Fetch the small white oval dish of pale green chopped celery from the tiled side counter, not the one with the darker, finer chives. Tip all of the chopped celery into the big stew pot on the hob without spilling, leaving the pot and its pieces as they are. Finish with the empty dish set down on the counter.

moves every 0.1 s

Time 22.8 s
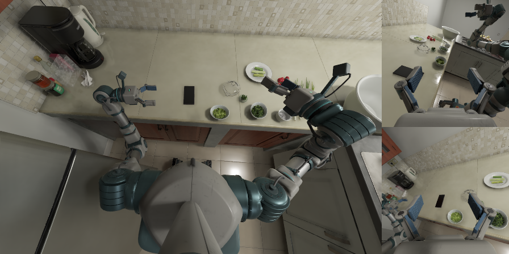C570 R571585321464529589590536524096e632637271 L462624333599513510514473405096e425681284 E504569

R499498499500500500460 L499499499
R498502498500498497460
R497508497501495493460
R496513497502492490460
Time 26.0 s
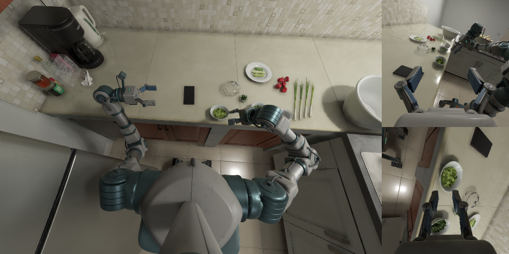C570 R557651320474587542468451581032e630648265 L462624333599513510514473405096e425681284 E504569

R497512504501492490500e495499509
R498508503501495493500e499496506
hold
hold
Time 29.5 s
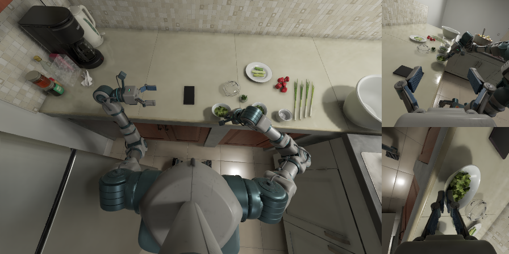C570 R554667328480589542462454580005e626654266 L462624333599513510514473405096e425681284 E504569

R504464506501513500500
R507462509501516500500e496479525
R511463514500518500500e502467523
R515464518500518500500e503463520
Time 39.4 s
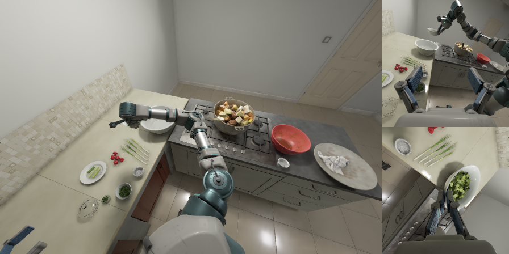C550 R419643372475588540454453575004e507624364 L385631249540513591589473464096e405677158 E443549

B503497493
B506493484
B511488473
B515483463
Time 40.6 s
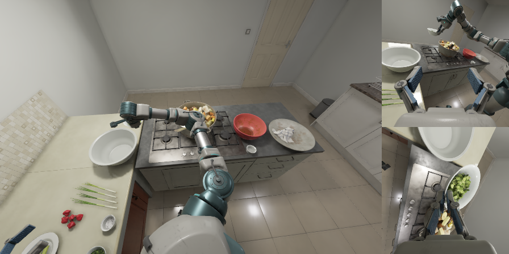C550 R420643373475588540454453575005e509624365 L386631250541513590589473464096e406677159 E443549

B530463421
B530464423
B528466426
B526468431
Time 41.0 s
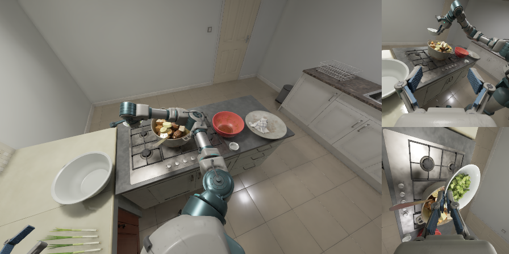C550 R420643372475588540454453575005e508624364 L386631249541513590589473464096e406677157 E443549

B524471438
B522475445
B519479453
B515483462
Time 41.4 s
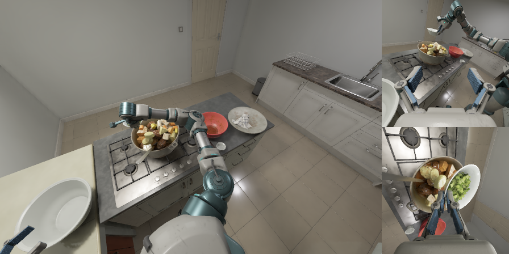C550 R419643372475588539454453575005e507624362 L385631248541514590589473464096e405677156 E443549

B511487472
B507492483
B503497493
hold
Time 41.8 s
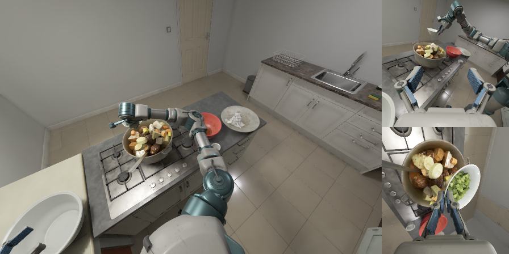C550 R419643371475588539454453575005e505624361 L385631247540514590589473464096e404677155 E443549

hold
hold
hold
hold
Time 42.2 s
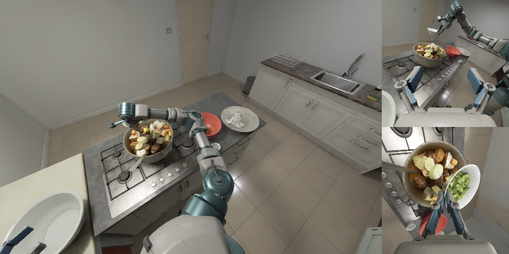C550 R419642372475588540453453575004e506624364 L385631249540513591589473464096e405677158 E443549

hold
hold
hold
hold
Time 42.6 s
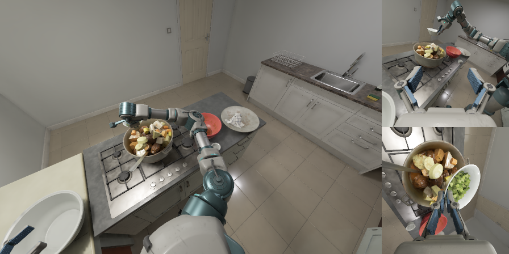C550 R419643372475588540454453575004e507624364 L385631249540513591589473464096e405677158 E443549

R499508490500505500500
R496519482500510501500
R489527479500514501500
R482529480499516502500
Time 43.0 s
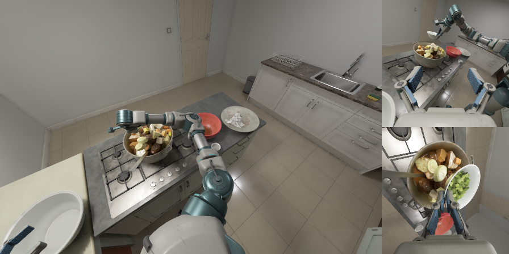C550 R417650367480588542464453581005e502627362 L385631249540513591589473464096e404677157 E443549

R474529486498516504500
R468526492496516506500
R466523498494516507500
R465518503493514509500
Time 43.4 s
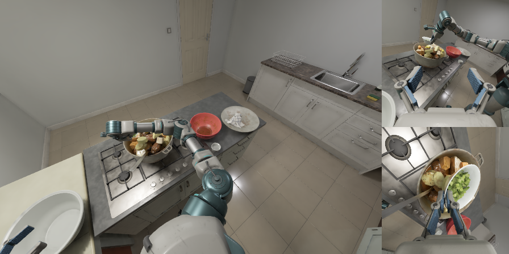C550 R404663363485590541489458590005e489633356 L385631249540513591589473464096e405677158 E443549

R468513507492513511500
R472509509491512511500
R477505510490510512500
R481503510489509513500
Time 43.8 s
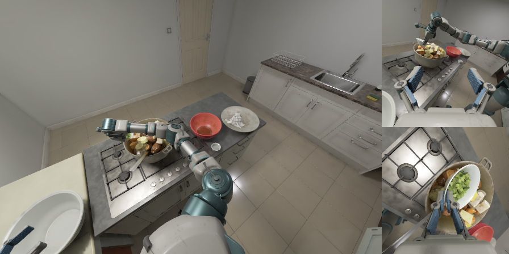C550 R391669367478593530511471595005e481636351 L385631249540513591589473464096e405677158 E443549

R486500510489508513500
R490498510488507513500
R495497510488506513500
R499496509488505513500
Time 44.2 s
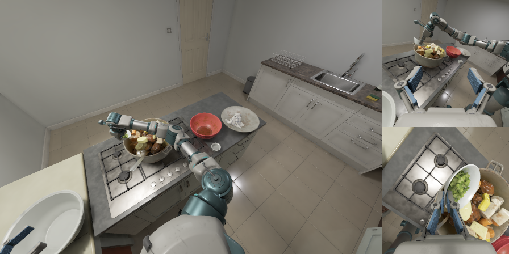C550 R385669370466592518524490597005e482638351 L385631249540513591589473464096e405677158 E443549

R503494508487504514500
R506493507487503514500
R509493507488502514500
R510492506489501515500
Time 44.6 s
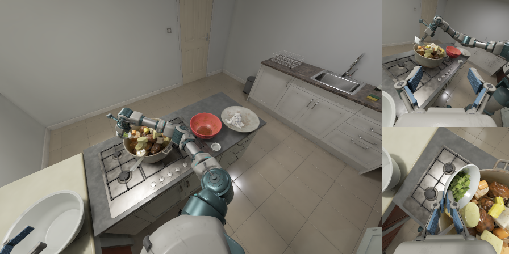C550 R386668373447585501528517594005e491643355 L385631249540513591589473464096e405677158 E443549

R511492506489500515500
R511492507489500515500
R510492507489500515500
R510493506490500514500
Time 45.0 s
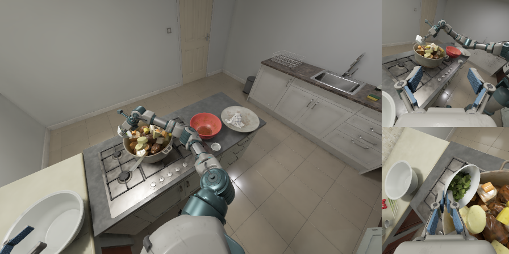C550 R390665376429570488522538590005e501650357 L385631249540513591589473464096e405677157 E443549

R511494505491500513500
R511495505491500513500
R510495506491500513500
R510496506491500513500
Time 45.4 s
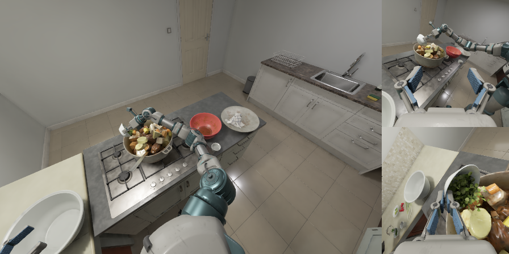C550 R394663379417552479513554583005e509656356 L385631249540513591589473464096e405677157 E443549

R510496505490500513500e507518492
R510496505490500513500
R510496505491500513500
R510495505491500513500
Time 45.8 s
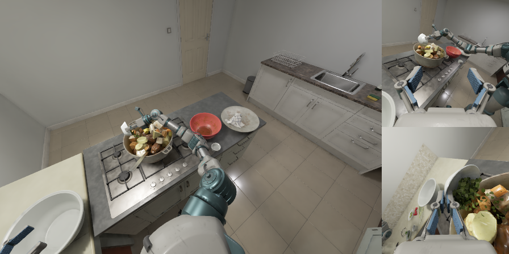C550 R398662382409532473502567574004e513663353 L385631249540513591589473464096e405677157 E443549

R510492505491500513500
R510489506491500513500
R510485505490500513500
R510482505490500514500
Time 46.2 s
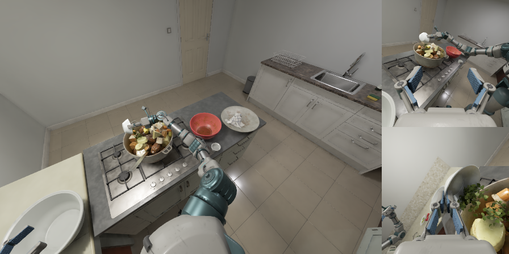C550 R402658385405510470488576564004e514668350 L385631249540513591589473464096e405677157 E443549

R510481506490500515500
R510483505490500515500
R509488504491500513500
R507493503492500511500
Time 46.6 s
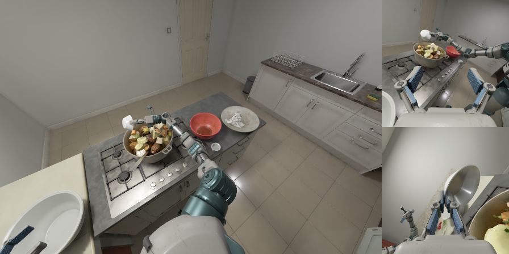C550 R406652388406485470471580552004e512673346 L385631249540513591589473464096e405677157 E443549

R504497502495500507500
R502498499
hold
hold
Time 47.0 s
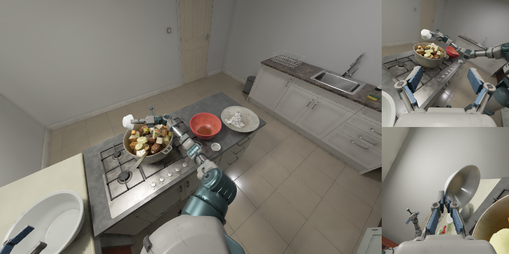C550 R407652389407478471466581548004e511674345 L385631249540513591589473464096e405677157 E443549

hold
hold
R501497499
hold
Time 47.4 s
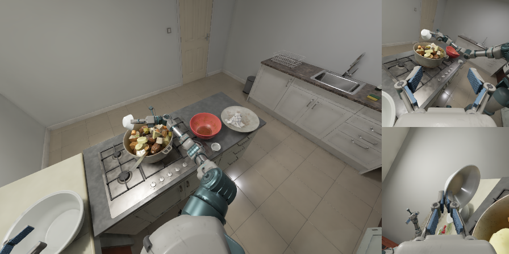C550 R407652389407479471466581548004e511674345 L385631249540513591589473464096e405677157 E443549

R501497498
hold
hold
hold
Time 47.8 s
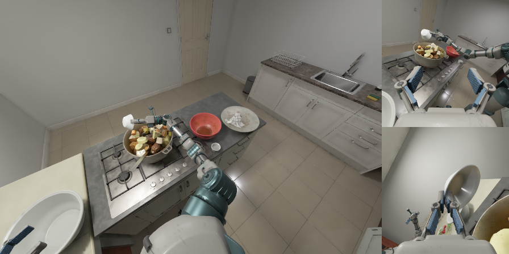C550 R407651389407479471467581548004e511674345 L385631249540513591589473464096e405677157 E443549

R503497496506499497500
R504497493513497493500
R506496491518496490500
R507496489521495489500
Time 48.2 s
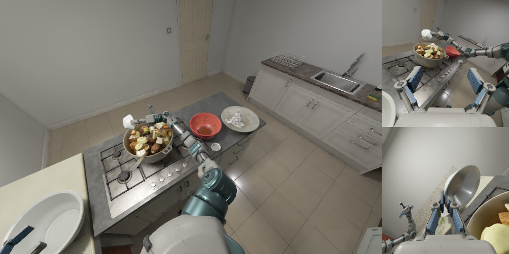C550 R408651387406492466472575560004e514670349 L385631249540513591589473464096e405677157 E443549

R507495488523494489500
R507495488523493488500
R507495489523493487500
R507495489524494488500e501479512
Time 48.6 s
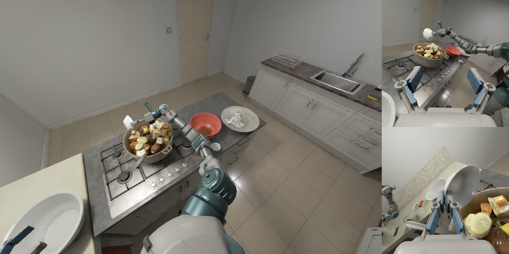C550 R411650382411522460477555580004e518661355 L385631249540513591589473464096e405677157 E443549

R507494488524494488500e500481510
R507494488524494488500
R506494489523494488500
R506495488523493488500
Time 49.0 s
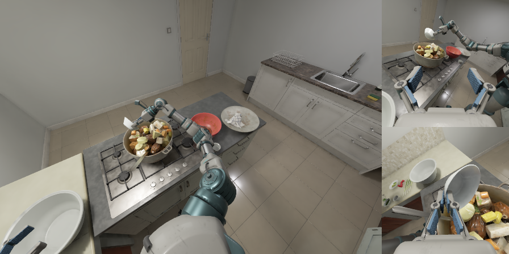C550 R413648378421551466477527593004e520653359 L385631249540513591589473464096e405677157 E443549

R505495488524493487500
R505494489524494488500
R505494488523494488500
R504494488523494488500
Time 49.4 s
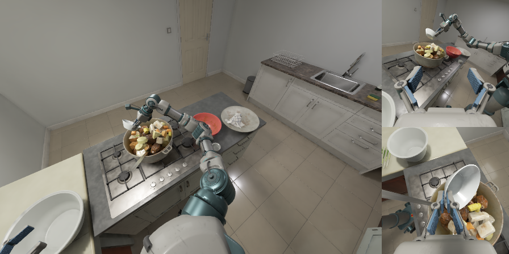C550 R415647374436574482470498595004e518644362 L385631249540513591589473464096e405677157 E443549

R503494488524493488500
R502494488524493487500
R501494488523494487500
R500495488523494488500
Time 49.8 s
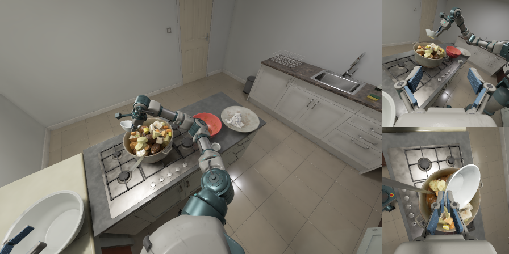C550 R416646369452588506459471586004e512638363 L385631249540513591589473464096e405677157 E443549

R498496489523494489500
R496496490522494489500
R496496492519495490500
R496497494515496492500
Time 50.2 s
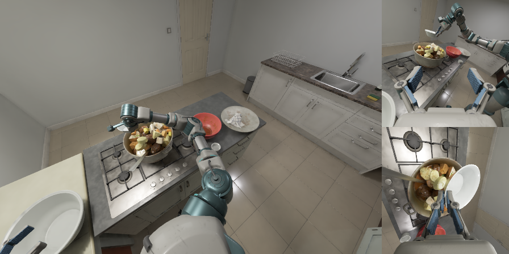C550 R414645366465588532446453570004e504633362 L385631249540513591589473464096e405677158 E443549

R498498496508498495500
hold
hold
hold
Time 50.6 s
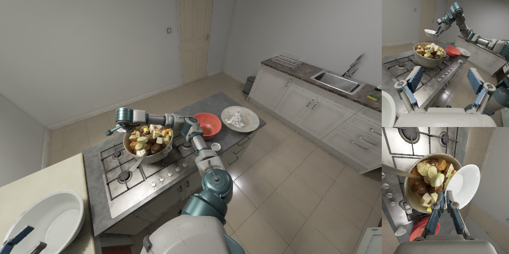C550 R414645365469587537442451566004e501632362 L385631249540513591589473464096e405677158 E443549

hold
hold
R502499500
hold
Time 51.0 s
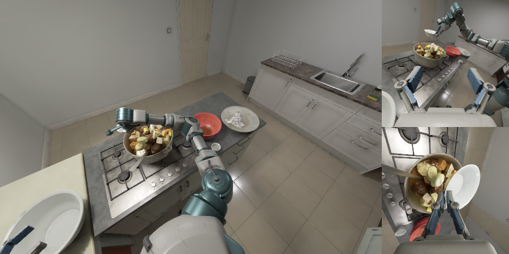C550 R414645365468587537442451566004e501632362 L385631249540513591589473464096e405677158 E443549

R502499500
hold
hold
hold
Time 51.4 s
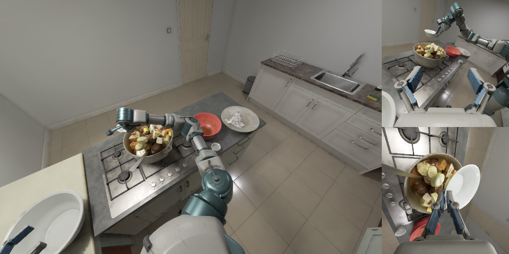C550 R414645365468587537442451566004e502632362 L385631249540513591589473464096e405677158 E443549

B498502504
B496505512
B493509522
B490513531
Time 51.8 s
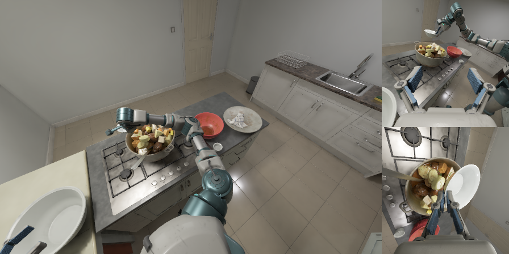C550 R414645364468587537443452566004e501632359 L385631248540514590589473464096e404677155 E443549

B486516539
B484519547
B481522554
B479525560
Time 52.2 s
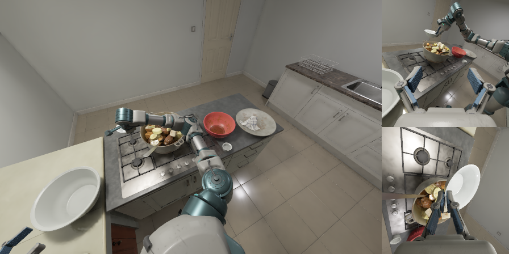C550 R413645364468587537442451566004e500632360 L384631247540513591589473464096e405677155 E443549

B476526567
R502497498501500501500 B474528572
B473530576
B472531578
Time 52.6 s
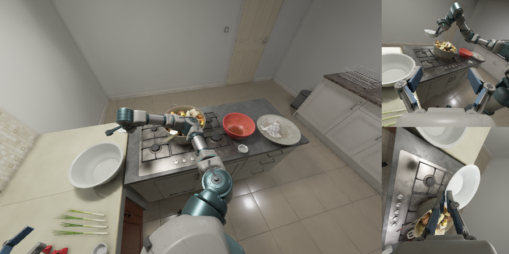C550 R414645365468587537443451566004e502632361 L385631248540513591589473464096e405677157 E443549

B471531581
B470532582
B471533582
B471532580
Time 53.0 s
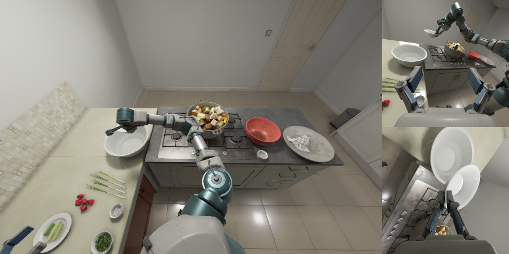C550 R414645365468587537443451566004e502632362 L385631249540513591589473464096e405677158 E443549

B472531578
B473530576
B475528572
B476526567
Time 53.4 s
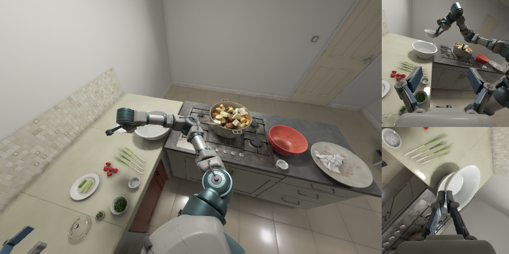C550 R414645366468587538443451565004e499632361 L385631249540513591589473464096e408677154 E443549

B478524561
B481522553
B484519546
B487516539
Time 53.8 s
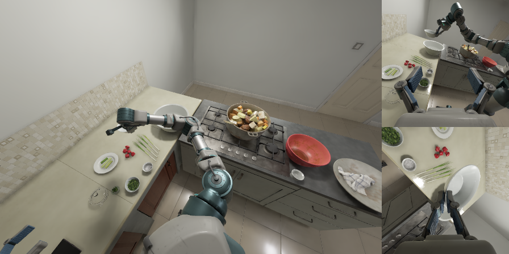C550 R414645366468587538443451565004e503632364 L386631250540513591589473464096e405677160 E443549

B490512530
B493508521
B496505512
hold
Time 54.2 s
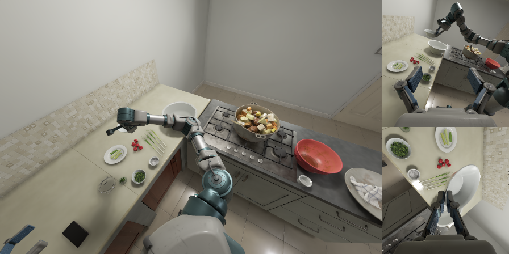C550 R414645367468587538443451565004e503632364 L386631250540513591589473464096e406677160 E443549

hold
hold
hold
hold
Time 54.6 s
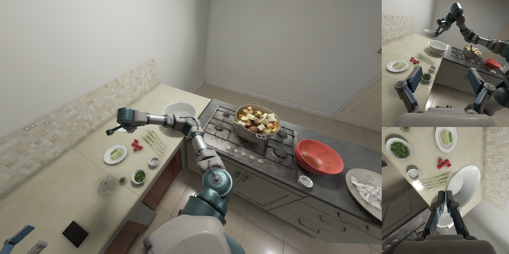C550 R414645366468587537443451566004e502632362 L385631249540513591589473464096e405677158 E443549

hold
R495504486500498500500
R489510474500495500500
R485515465501493500500
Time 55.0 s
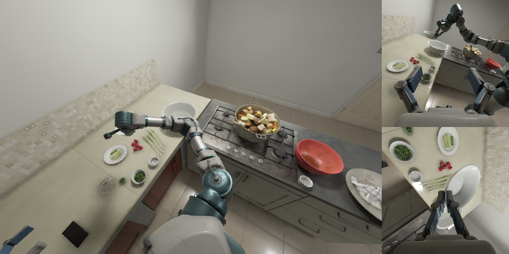C550 R411648360467587536440451564004e499633360 L385631249540513591589473464096e405677157 E443549

R484518460500493500500
R484522456500492500500
R484524455500491501500
R484526455500491501500
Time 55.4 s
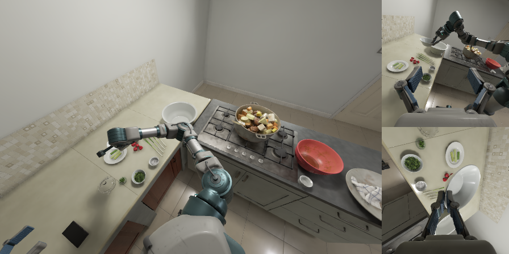C550 R404657342463587533433450556004e492639357 L385631249540513591589473464096e405677158 E443549

R485528455499491500500
R486529456500491500500
R486531457500491501500
R487532458500491501500
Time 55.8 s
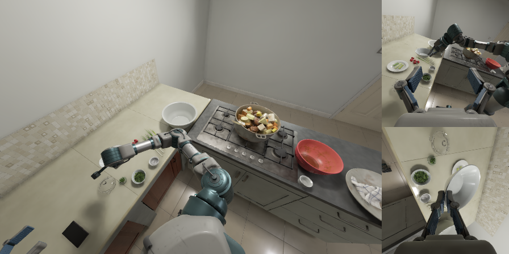C550 R397671323459587528426451546004e484646350 L385631249540513591589473464096e405677158 E443549

R489533459499491500500
R490535460499491500500e487522481
R490537462500491501500e489523480
R491539464500491501500
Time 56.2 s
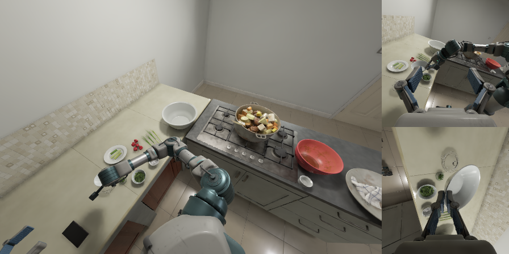C550 R391687306456587521421451536004e478655342 L385631249540513591589473464096e405677158 E443549

R492540466500490501500
R493542469500491501500
R494544471500491501500
R495546474500491500500
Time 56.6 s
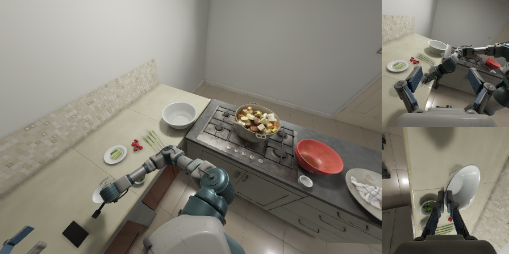C550 R387706291453587516417451525004e475663334 L385631249540513591589473464096e405677158 E443549

R496548478500491500500
R498549483499492501500
R500548487499494501500
R501544492
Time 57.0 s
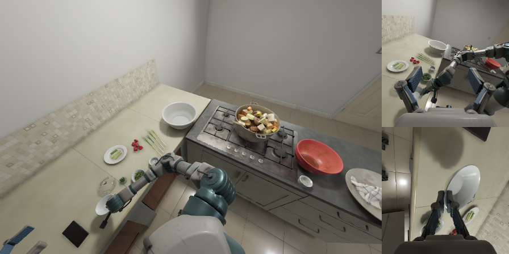C550 R385728283452587510414451516004e475671326 L385631249540513591589473464096e405677159 E443549

R501539497500499501500
R501533500
R502526501
R502518501
